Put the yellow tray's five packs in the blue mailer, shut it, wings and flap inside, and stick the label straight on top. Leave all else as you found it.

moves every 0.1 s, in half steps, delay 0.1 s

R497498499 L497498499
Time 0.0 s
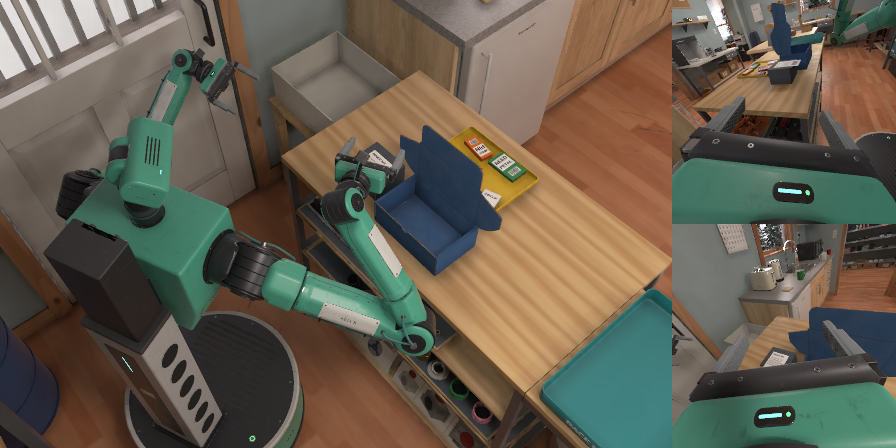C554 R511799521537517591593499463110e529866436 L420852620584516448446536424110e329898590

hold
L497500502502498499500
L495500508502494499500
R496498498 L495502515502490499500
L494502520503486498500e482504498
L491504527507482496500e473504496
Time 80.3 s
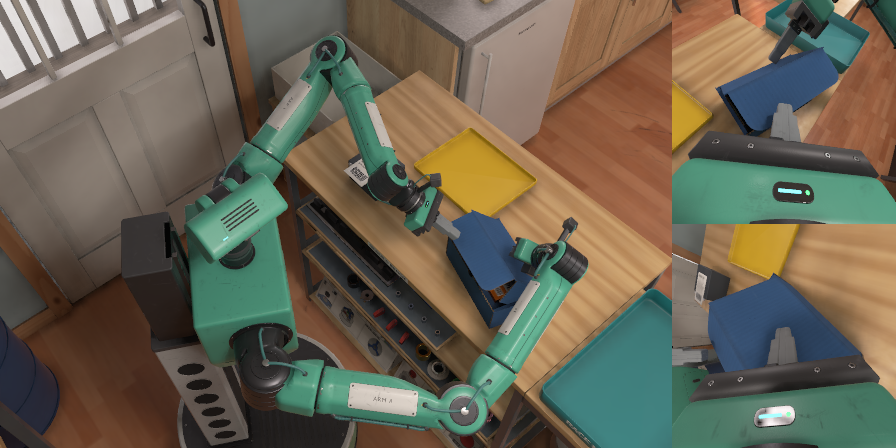C554 R592848478475574562587546481000e548840379 L561837478573562470461500408000e490788579

L535490463e533498462
L512494485
hold
hold
hold
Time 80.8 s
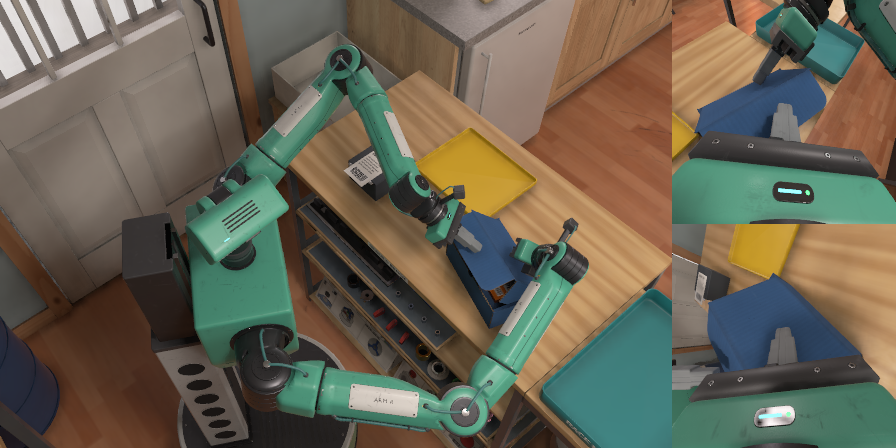C554 R592849478475574562587546481000e548840379 L568836472573562470461500408000e494788574

hold
hold
L498500501
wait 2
L498500501
L493510500500502500500
L490522499500504500500
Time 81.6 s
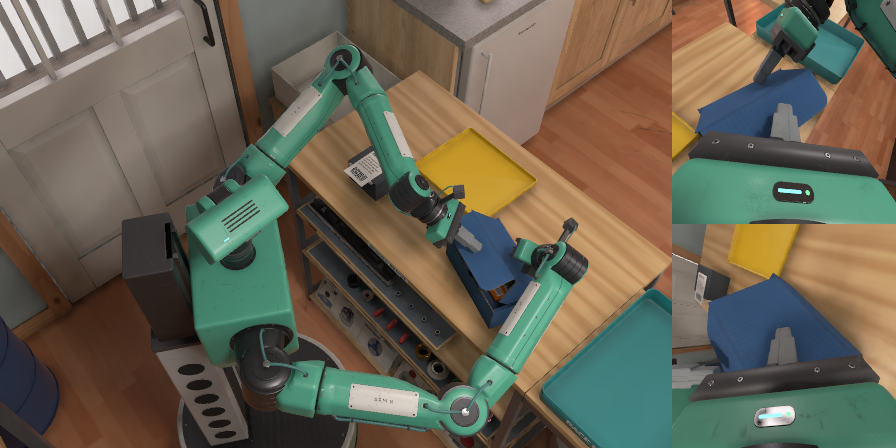C554 R592849478475574562587546481000e548840379 L568836472573561469461500408000e494788574

L493530500
R496500498 L498534501
R494502499 L505540504
R493502497 L509542503e514524500
R488506496 L512542504e513522498
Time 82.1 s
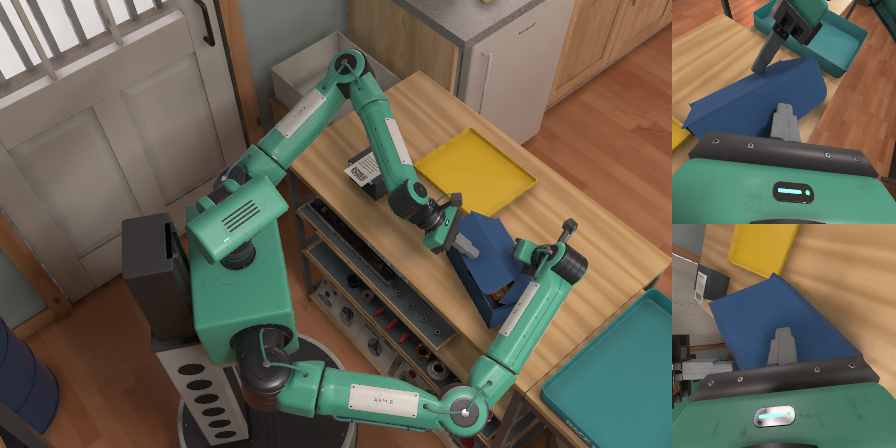C554 R591849478475574562587546481000e547841378 L568846473572561468460500408000e497795575

R484512494 L509540503e513526498
R484516494 L500542500e514528500
R484518494 L492540498
R485518495 L488538496
R488516496 L486530497
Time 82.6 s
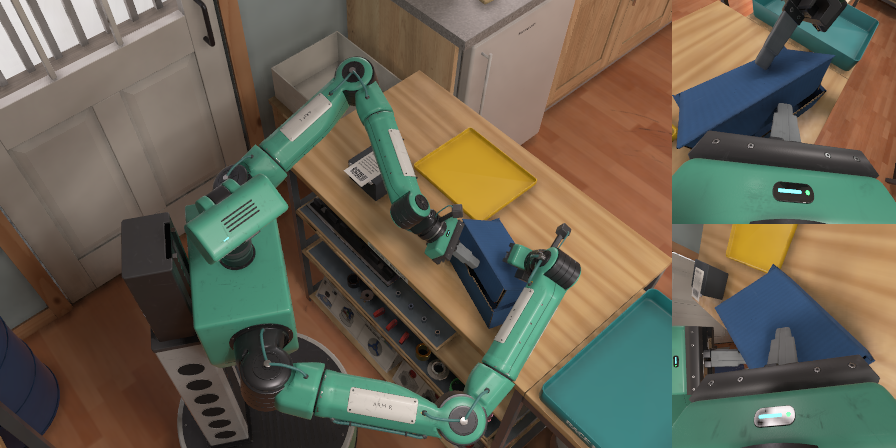C554 R588853476475574562587546481000e546844374 L568858472572561468460500408000e500801576

L473508496
L460486497e492486503
R497502499 L453468505
L455462512
L472476511
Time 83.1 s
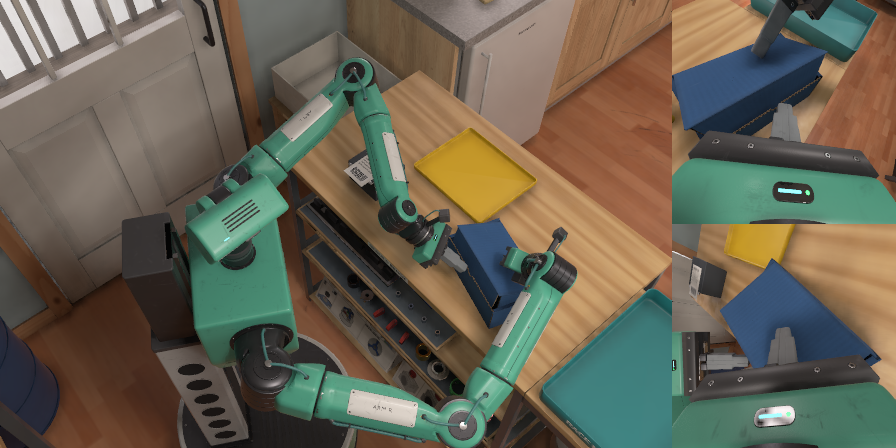C554 R587854476475574562587546481000e546845373 L558855473572561468460500408000e497799578

hold
hold
hold
R497502499
R494506499
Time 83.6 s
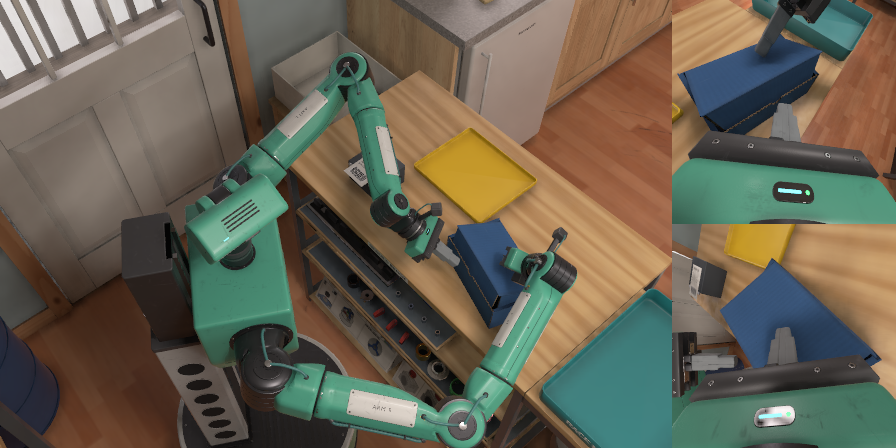C554 R587854476475574562587546481000e546845373 L557854474572561468460500408000e496798579

R492510498
R492510498
R493510497
R493510497
R493512497
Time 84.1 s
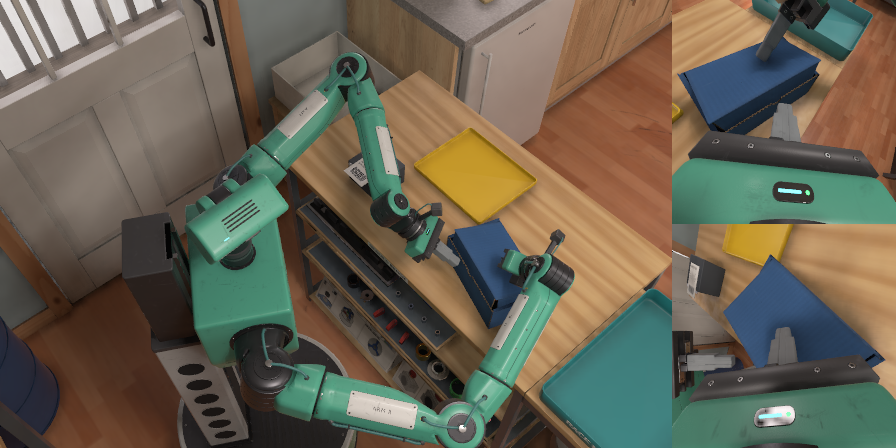C554 R586857476475574562587546481000e546847372 L557854474572561468460500408000e496798579

R494512499
R494512499
R494512499
R494512499
R494512499
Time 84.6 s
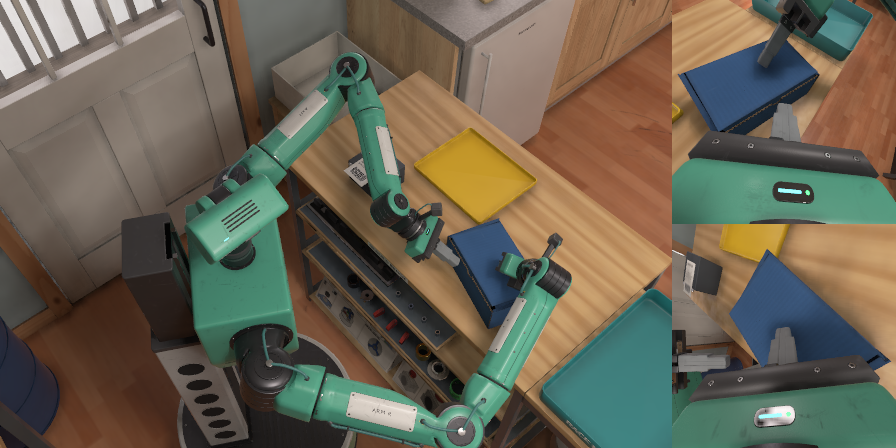C554 R585860476475574562587546481000e545848371 L557854474572562468460500408000e496798579

R496512498
R496512498
R497512499
R497512499
R497508499
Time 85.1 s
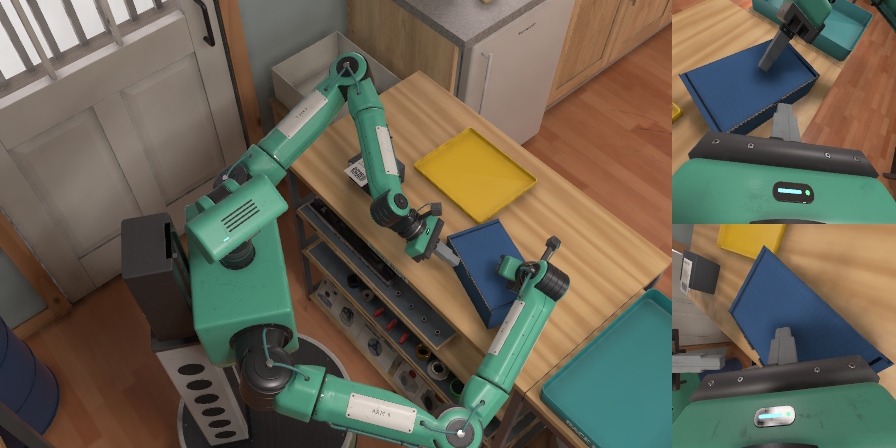C554 R585862475475574563587545481000e545849371 L557854474572561468460500408000e496798579

R497502499
R497500499
R497500499500500500500
hold
hold
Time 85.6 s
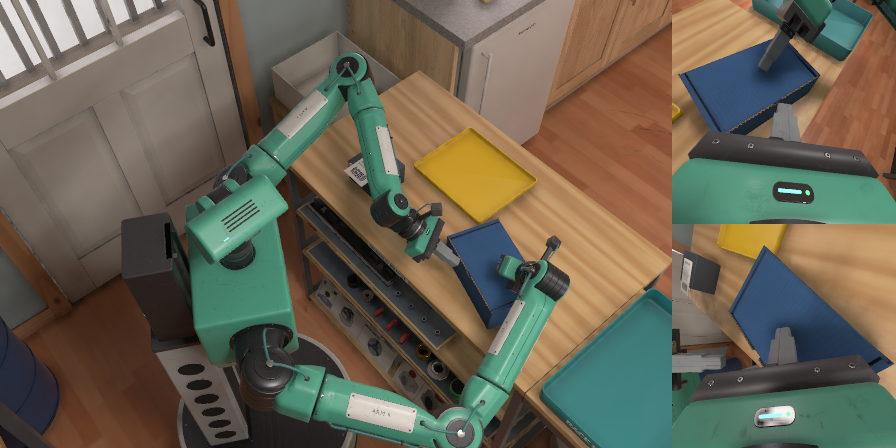C554 R585861475475574563587546481000e545849371 L557854474572562468460500408000e496798579

hold
hold
R497482499498500501500
R497464499
R497468499
R497486499
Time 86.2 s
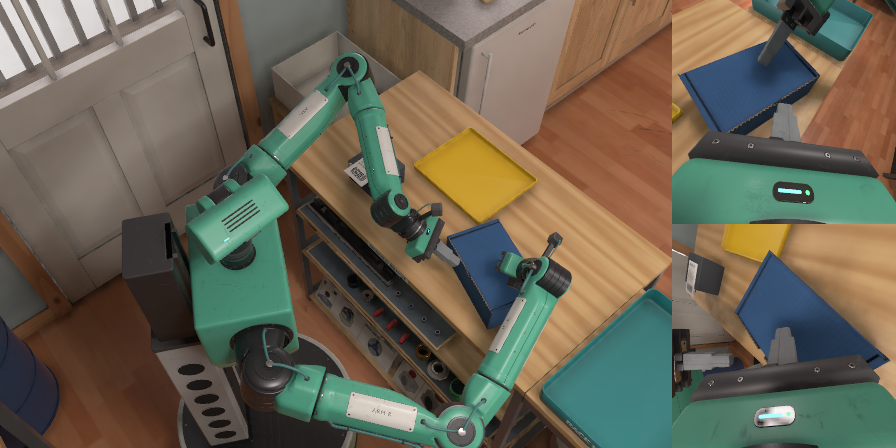C554 R585856475475574562587546481000e545847371 L557854474572561468460500408000e496798579

hold
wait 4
R500498500
hold
hold
hold
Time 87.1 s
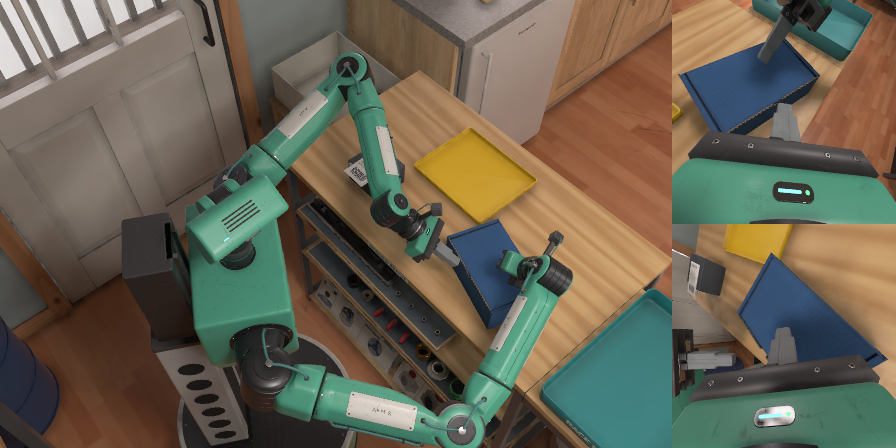C554 R585856475475574562587546481000e545846372 L557854474572562468460500408000e496798579

B500497503
B498489511
B497477523
B496465535
B495455545
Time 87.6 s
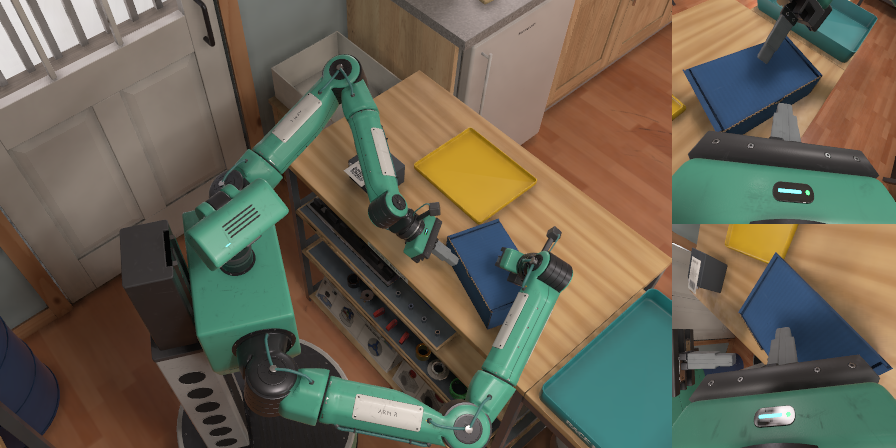C554 R584856478471574560588546486000e551846371 L556854474574561473466500406000e488798574

B494447552
B494441558
B495438562
B495438563
B494439562
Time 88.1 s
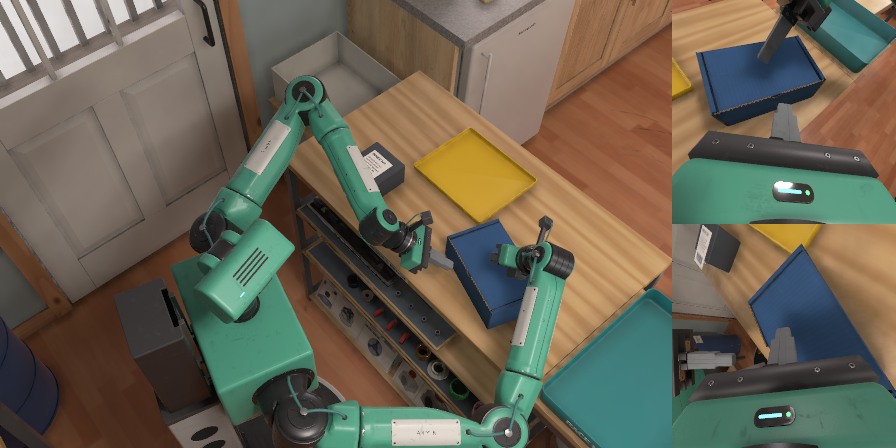C554 R579856481458574552589546506000e571846370 L553854471578561490488500401000e464798554

B494443558
B495449551
B496458542
B496469532
B497480520
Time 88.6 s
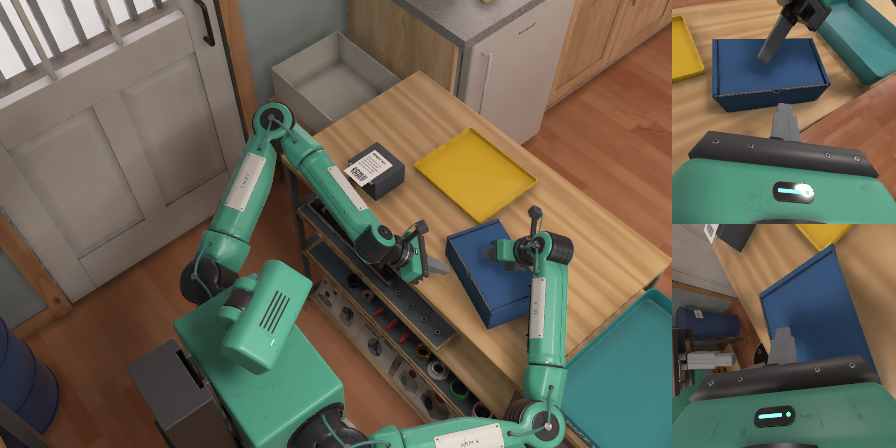C554 R575857483449574544586546523000e586846373 L551854469579562505506500400000e448798535

hold
hold
hold
hold
hold
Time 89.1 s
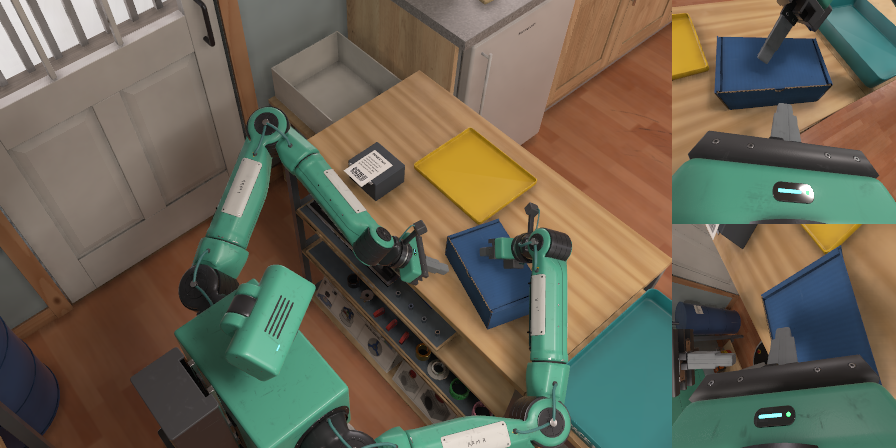C554 R574856484449574543586546523000e588846373 L550854469579562506507500400000e447798533

R508480490504502495500 L484500515491498497530
R518466484507504488500 L469504537481494496500
R532474472511508481500 L458508553472492494500e415546539
R544492462515512476500 L454508558468492492500e400550537
R554502455519514474500 L453508559467490493500e394554531
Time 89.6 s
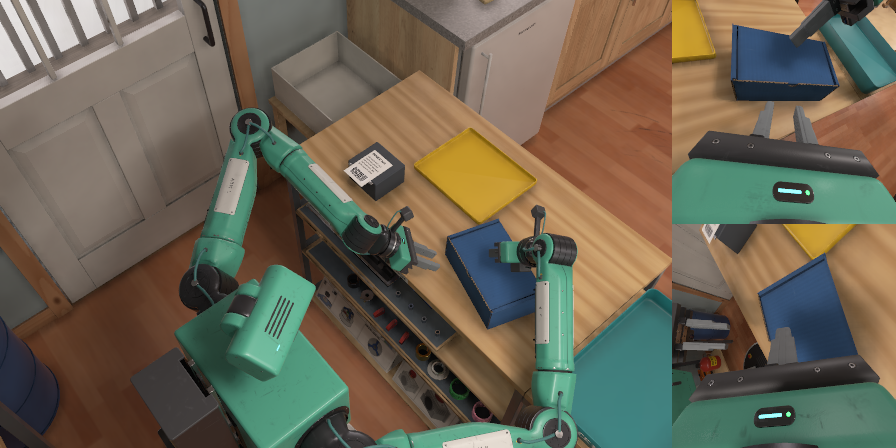C554 R582852478462576552592532521000e590845363 L542856480581558498512480403030e429807541

R556504454519514474500 L453508559467490493500e393552522
R555504452517514472500 L454508561468492492500e393548512
R551502454517512472500 L454508561468492492500e393540505
R544500462515510476500 L454508561467490493500e402538497
R535500470512508482500 L454508561467490493500e404532491
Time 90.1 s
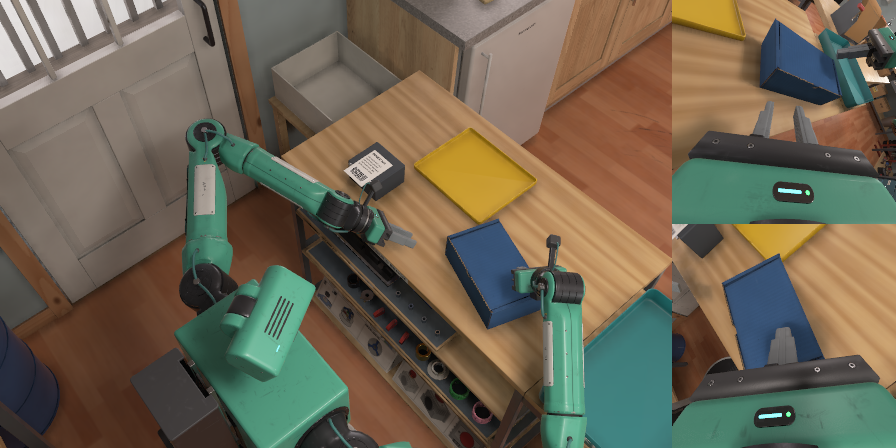C554 R596853466488572568599504512000e591847342 L529858496586550489518450415030e400820544

R520500482506506491500 L452508562467490493500e411526484
L452508562467492493500e413518480
L453508564467492493500
L454506561468490492500
L456506560468490492500
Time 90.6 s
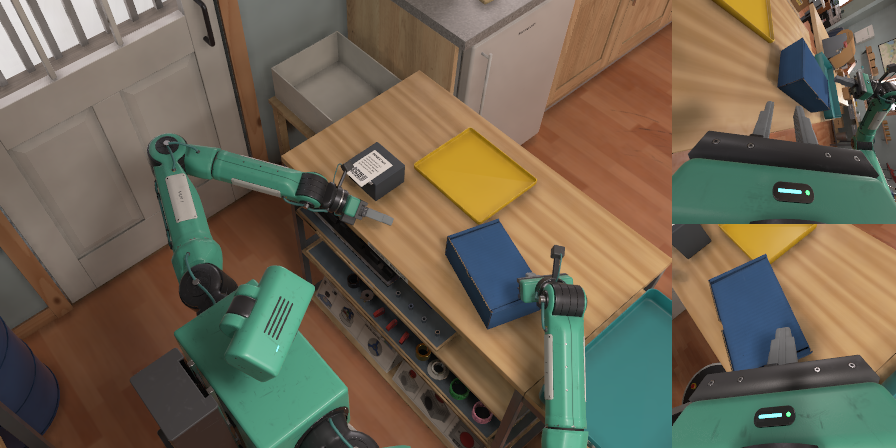C554 R599853464493571570600500510000e590848339 L515861516591538482520423440030e376826538

L458506556470492494500
L458506556470492494500
L456506557468492492500
L454506558468492492500
L454504561467492493500
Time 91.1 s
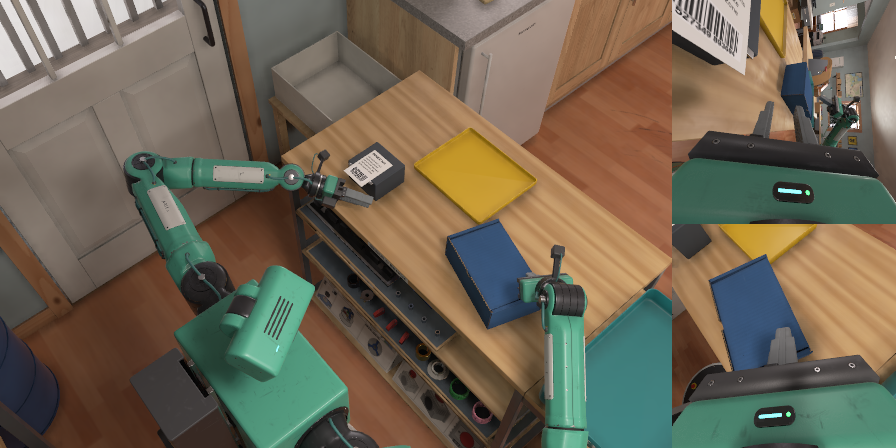C554 R599853464493571570600500510000e590848339 L504863531594527481519409464030e361833531

L454504561467490493500
L455504563467490493500
L453504564467490490500
L453504564467490490500
L460504555471492492500
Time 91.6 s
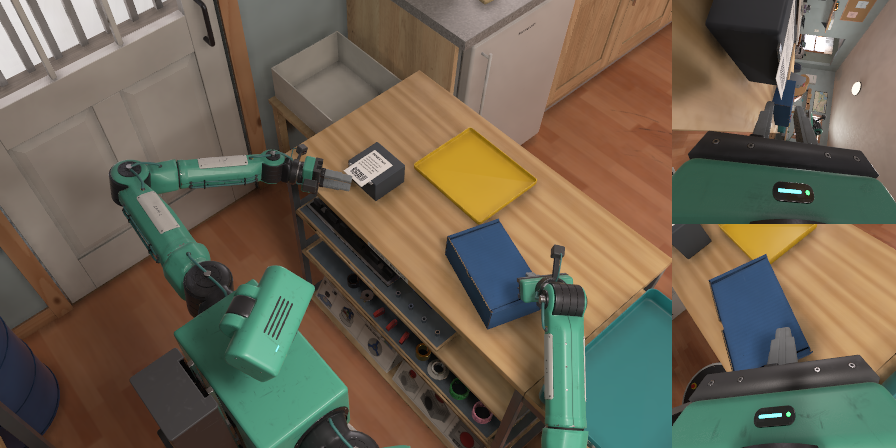C554 R599853464493571570600500510000e590848339 L490865551598513484513401499030e354834525

L466504543478494495500
L480500528486496497500
hold
hold
L499498496500500500500
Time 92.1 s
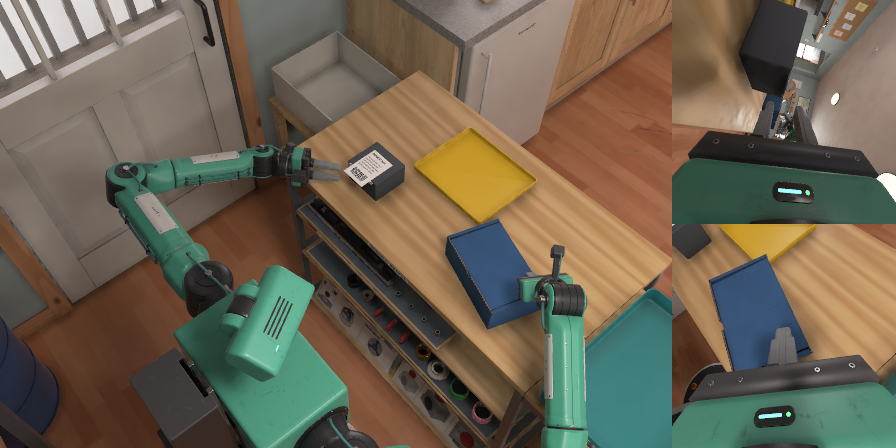C554 R599853464493571570600500510000e590848339 L486866556598509485511401508030e353833525

hold
L507498496
L527500490
L542502487
L546500489
L538498492
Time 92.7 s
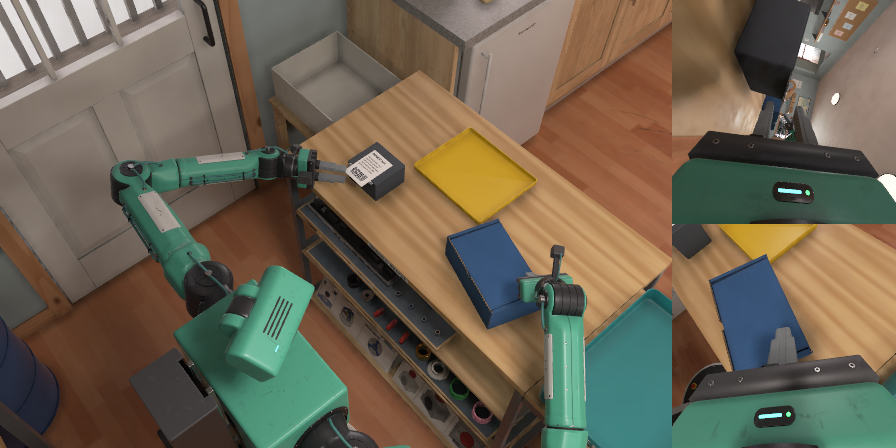C554 R599853464493571570600500510000e590848339 L493866554598509485511401508030e358835528

hold
L502496496
hold
hold
L501498497500500500470
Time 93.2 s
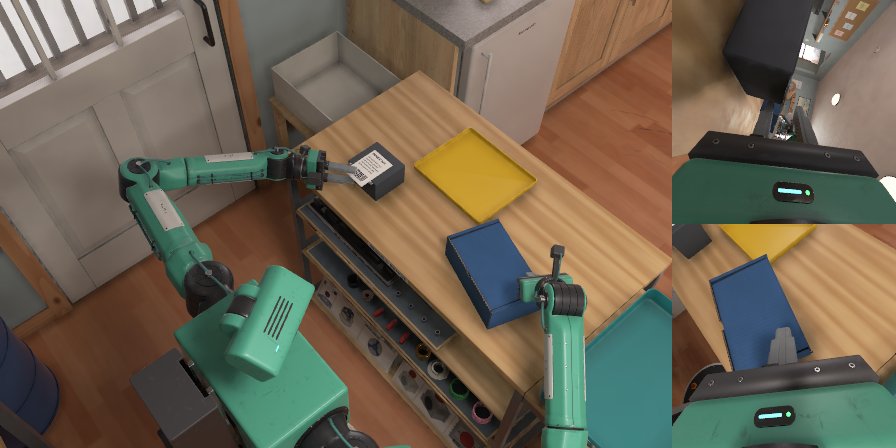C554 R599853464493571570600500510000e590848339 L497866554598509485511401508030e359835529

hold
L499498498
hold
hold
hold
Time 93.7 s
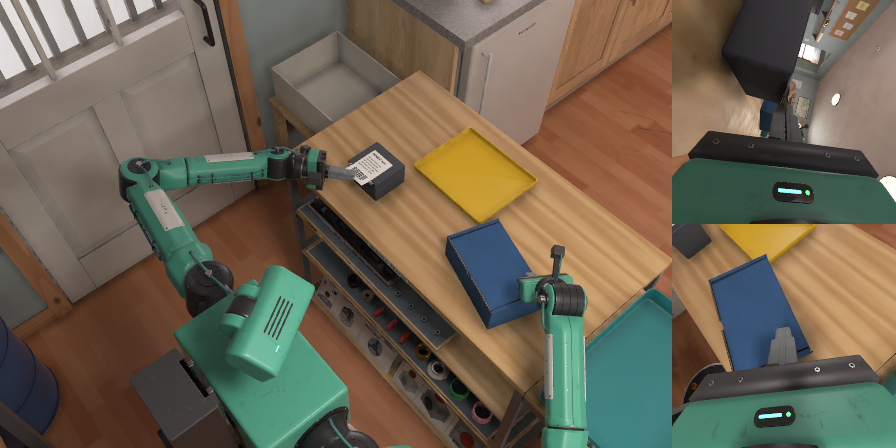C554 R599853464493571570600500510000e590848339 L497866554598509485510401508000e359835529

L488476489
L480450480
L483434466500500500500
L502436451500504500500
L536456438500506500500
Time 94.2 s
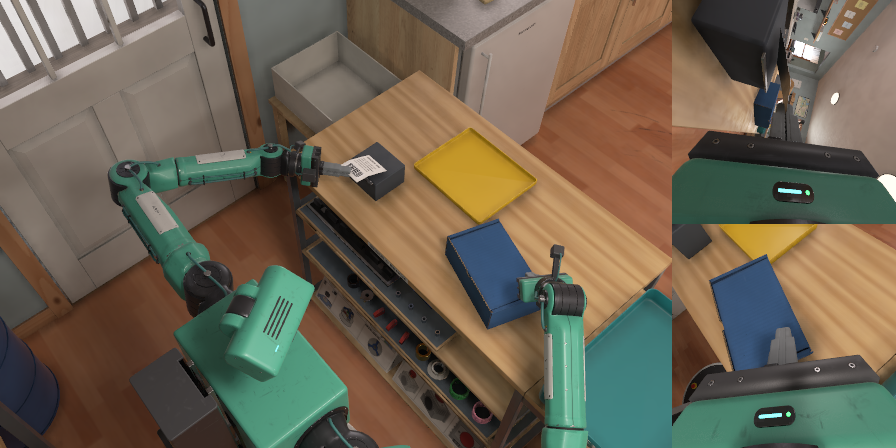C554 R599853464493571570600500510000e590848339 L494854547598509484511401508000e354833526

L564474430500508500500
L578484423500510500500
L580488421500510500500
L578486423500510500500
L578486423500510500500
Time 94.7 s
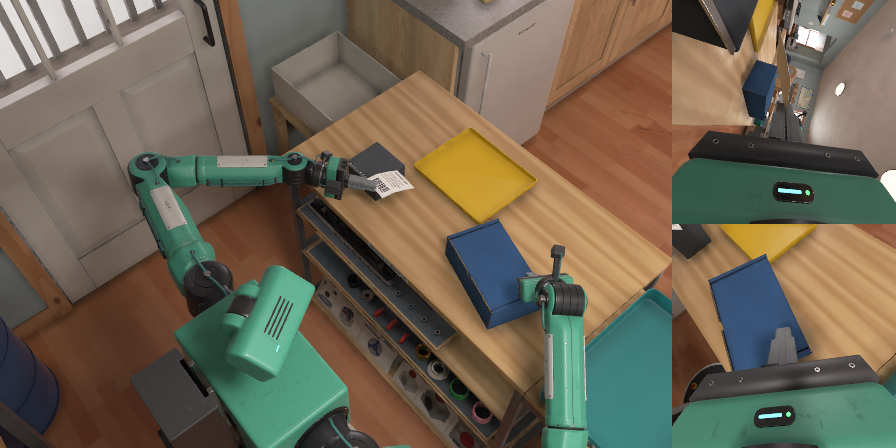C554 R599853464493571570600500510000e590848339 L515850527596510475512401508000e370835535

L580488421500508500500
L580490421500508500500
L580490424500510500500
L580488424502510499500
L578492423502508499500
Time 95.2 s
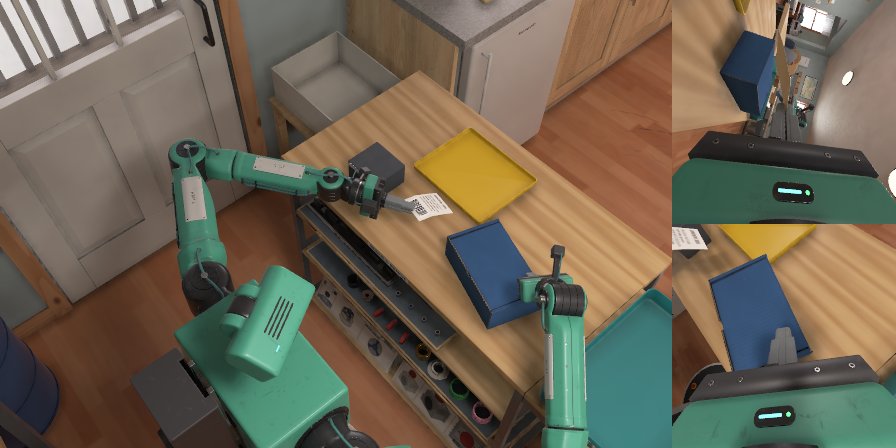C554 R599853464493571570600500510000e590847339 L540847504594509466512401506000e396833544

L578494423500508500500
L578496425500510500500
L580498424500510500500
L577504424500508500500
L576510426500508500500
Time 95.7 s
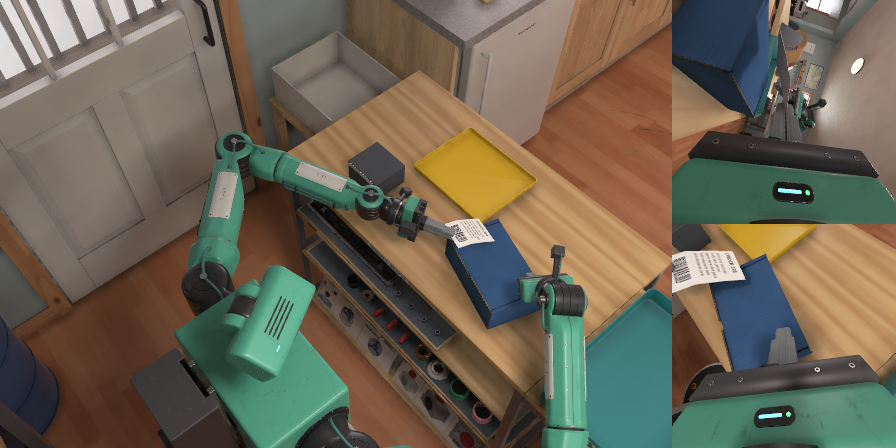C554 R599853464493571570600500510000e590847339 L563848483590509458513401505000e426832545

L566510436500508500500
L549508451500506500500
L524504475
L505500492
hold
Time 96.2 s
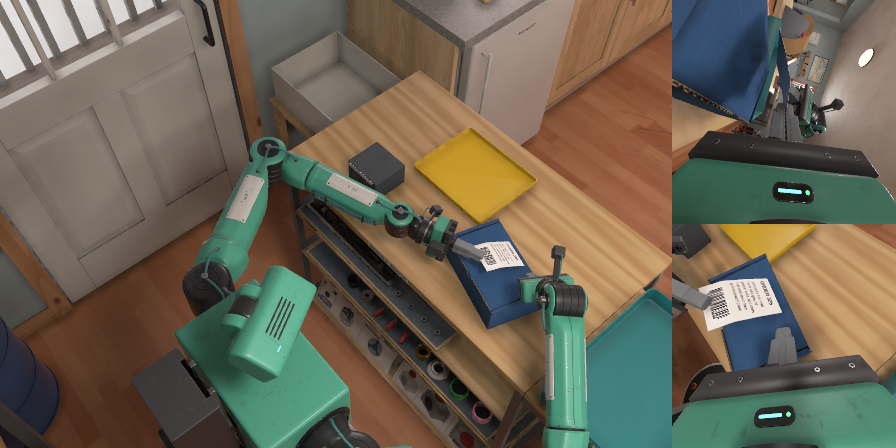C554 R599853464493571570600500510000e590847339 L572849475588510454513401505000e441834542

hold
hold
hold
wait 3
L499514506
R496500505 L499530510
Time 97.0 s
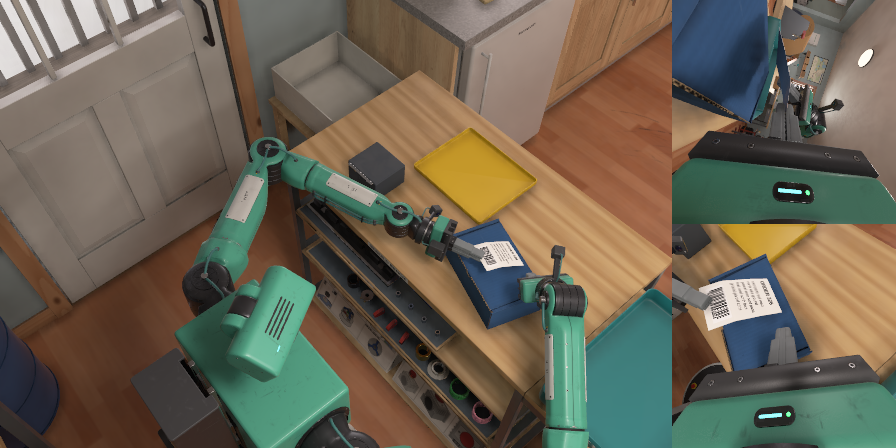C554 R599853464493571570600500510000e590847339 L572852476588510454513401505000e441835542

R486504530 L498534508
R475508557 L498528504
R465510578 L496524501
R462512584 L494520499
R470522565
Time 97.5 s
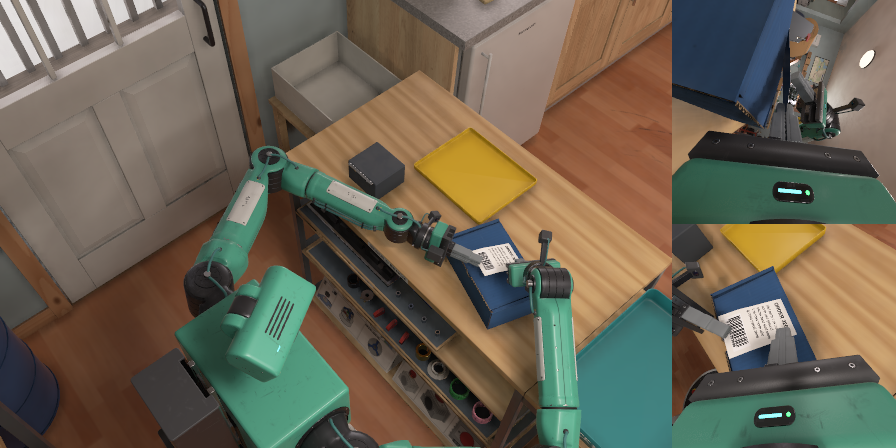C554 R592857482492571570599501510000e590848354 L572859477588510454513401505000e440843542

R484530537
R493528512502500499500 L499498496
R498520501
L499498498
hold
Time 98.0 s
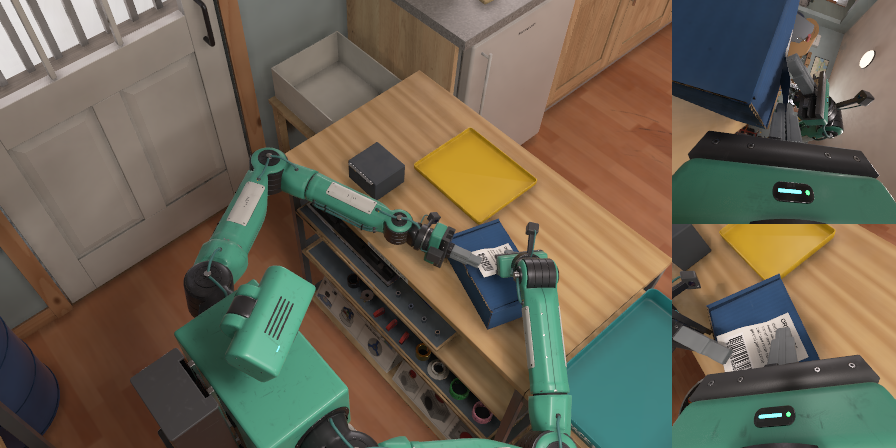C554 R591861485493570571599500510000e590851357 L572859476589510455513401505000e440843541

hold
L499498498500500500513
hold
hold
hold
L492496503
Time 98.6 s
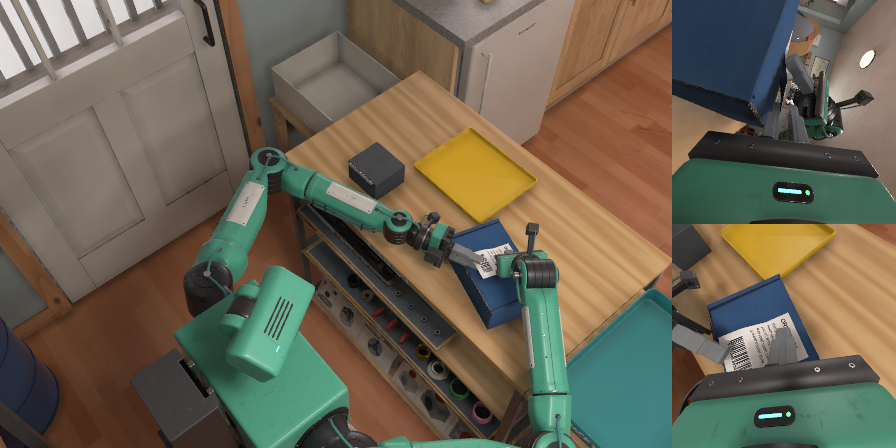C554 R591861485493570571599500510000e590851357 L572859476589510455513401505013e440843541

L478494510
R499512498 L463490520
L451484524
L442474528500500500540
L431466530500500500540
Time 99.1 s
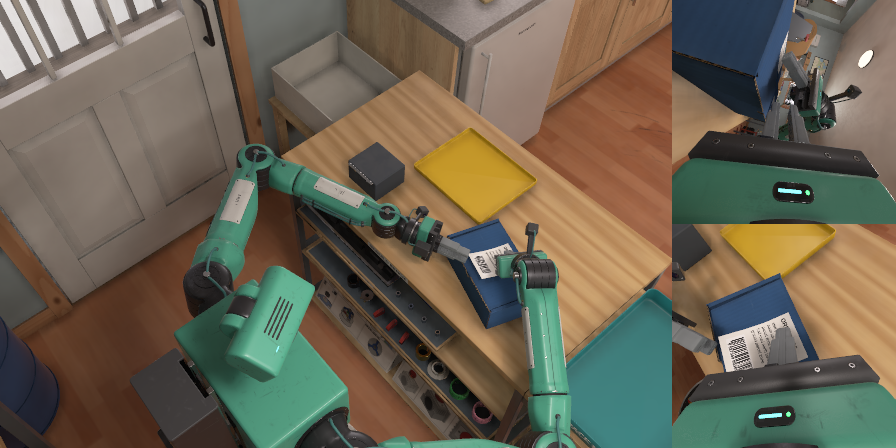C554 R590861485493570571599500510000e590851357 L561856482589510455513401505015e428840544

L423462529500500500540
L418462525500500500523
L427466519
L440472515
L462482508
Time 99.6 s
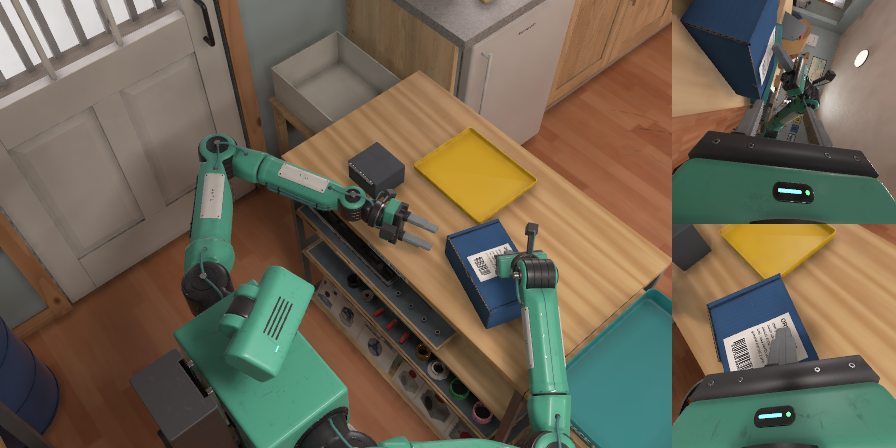C554 R590861485493570571599500510000e590851357 L541846488589509455513401505060e406832545

L485492503
hold
hold
hold
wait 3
R499498498
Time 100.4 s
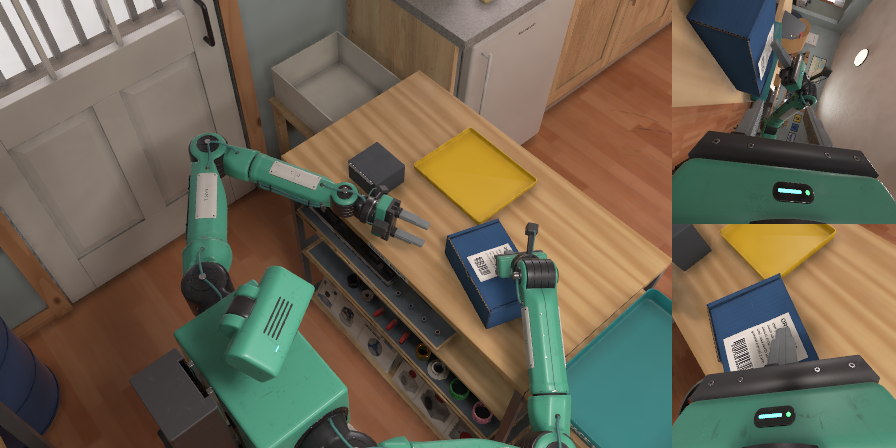C554 R590861485493570571599500510000e590851357 L539846489589509455513401505060e404831545

R493486497
R464484485
R438490474500502500500 L498496497
R453506478
R483518492
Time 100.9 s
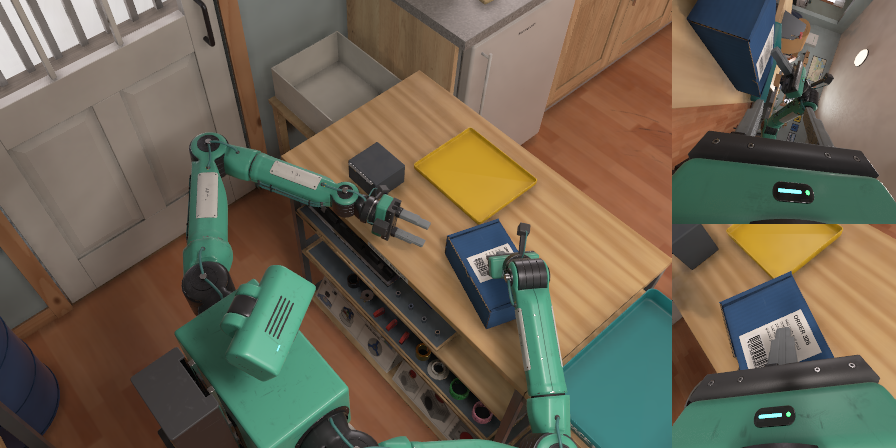C554 R581860481494570571600500509000e590851355 L539845489589509455513401505060e404831545

R499518498
R500510500500500500500
hold
R499506498
R499496498
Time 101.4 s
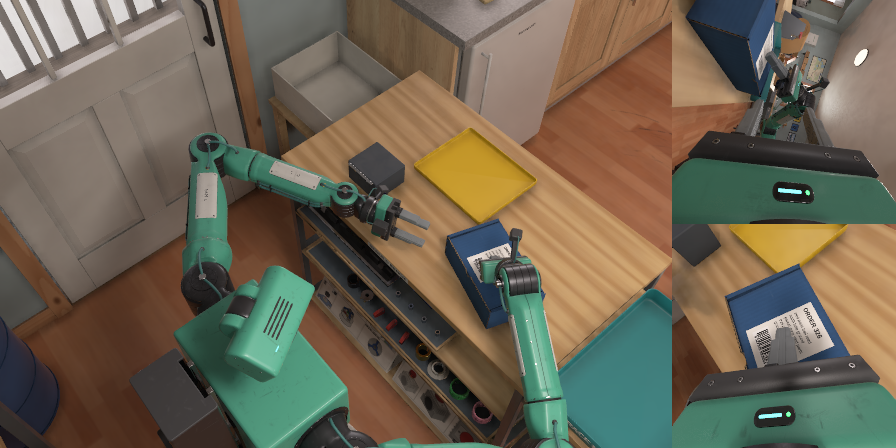C554 R581861481494570571600500509000e590852354 L539845489589509455513401505060e404831545

R493484497
R462482486
R436492475
R453508478
R483518492
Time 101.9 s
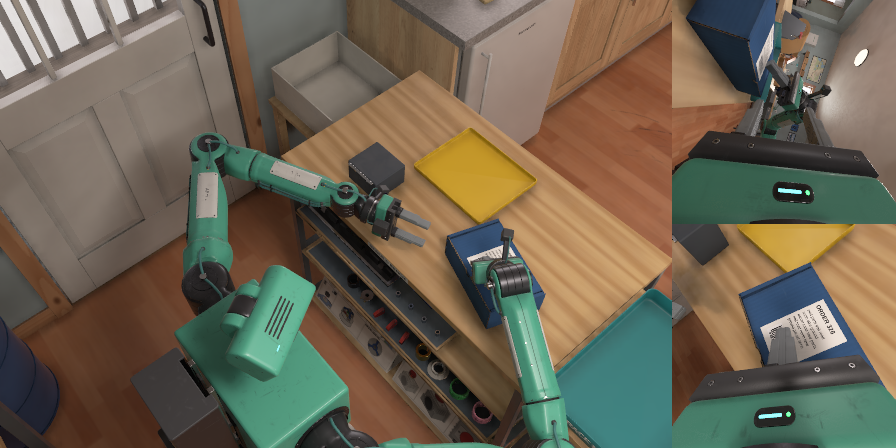C554 R573860478494571571600500509000e590851352 L539845489589509455513401505060e404831545

R497518499
R500510500
hold
hold
hold
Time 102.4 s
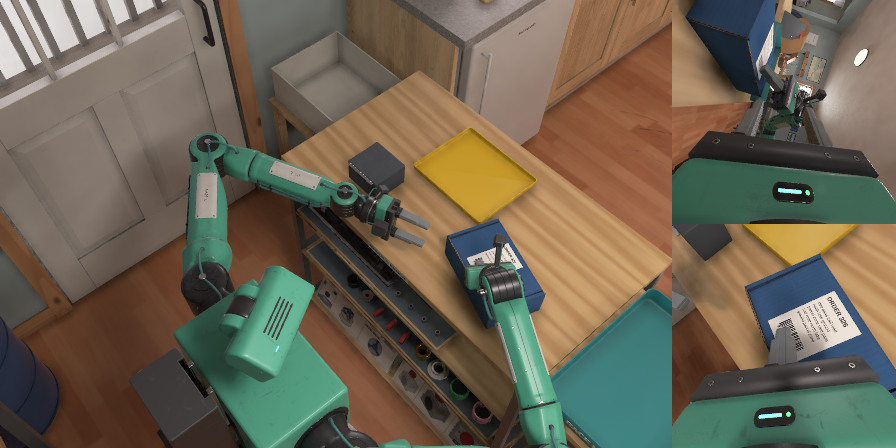C554 R572862478494570571600500509000e590852352 L539845489589509455513401505060e404831545

R500482493498500501540
R501458480498500501540
R505448449499500498540
R504458418499500498528e503476431
R507464405e499480410
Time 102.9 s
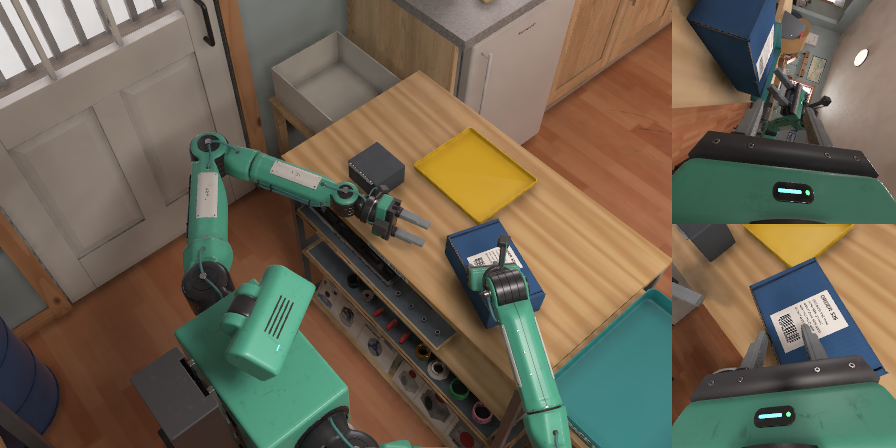C554 R573852465494571570600499509060e591848343 L539845489589509455513401505060e404831545

R509468404
R508468406
R506468407
R506468407 L499498498
R508468409
